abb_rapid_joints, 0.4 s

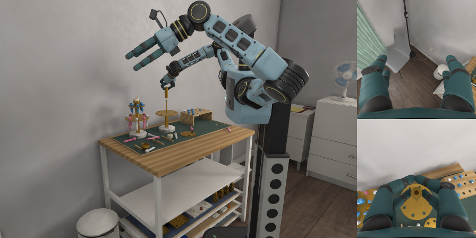R joints -2 129 -12 114 -112 64 12, 459 -568 334, 33 -69 -64, -90 -43 0, 0, tips 19 -9 128, 19 5 126, -19 16 131, -19 -17 130. L joints 26 105 15 105 -81 70 -70, 484 428 567, 84 0 -54, 0 -100 0, 112, tips 19 66 131, 19 -66 131, -19 -66 131, -19 66 131. Torso joints 736. Base. Camera 357 1202 606, 1 -96 -28, -100 -1 0
T_ROB_R: MoveAbsJ [-1.9,129.2,-11.7,113.5,-112.1,64.3,12.3], vmax, fine, tool0;
T_ROB_R: g_MoveTo 0.0;
T_ROB_R: Set_thumb [18.6,-9.2,127.5];
T_ROB_R: Set_index [18.6,5.0,125.6];
T_ROB_R: Set_middle [-18.6,16.3,130.5];
T_ROB_R: Set_ring [-18.6,-16.9,130.2];
T_ROB_L: MoveAbsJ [25.7,105.3,14.6,105.0,-81.2,69.8,-70.5], vmax, fine, tool0;
T_ROB_L: g_MoveTo 111.7;
T_ROB_L: Set_thumb [18.6,66.1,131.0];
T_ROB_L: Set_index [18.6,-66.1,131.0];
T_ROB_L: Set_middle [-18.6,-66.1,131.0];
T_ROB_L: Set_ring [-18.6,66.1,131.0];
Set_torso [735.7];
Set_base [0.0,0.0,0.0];

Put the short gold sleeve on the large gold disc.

T_ROB_R: MoveAbsJ [-4.2,128.2,-11.5,114.4,-114.6,64.1,15.3], vmax, fine, tool0;
T_ROB_R: Set_thumb [18.6,-3.6,124.5];
T_ROB_R: Set_index [18.6,-3.5,121.4];
T_ROB_R: Set_middle [-18.6,-5.0,120.6];
T_ROB_R: Set_ring [-18.6,5.0,120.4];
T_ROB_L: MoveAbsJ [25.8,105.2,14.6,105.0,-81.3,69.8,-70.5], vmax, fine, tool0;
Set_base [0.1,0.1,0.0];
